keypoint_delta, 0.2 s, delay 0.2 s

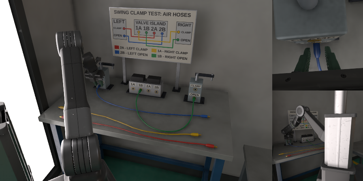R -249 658 1257, 13 91 40, 95 0 -30, 30. Base. Camera 1562, -1 49 87, 100 2 0

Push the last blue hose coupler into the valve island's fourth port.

R513453450514500500509500489 B500500500
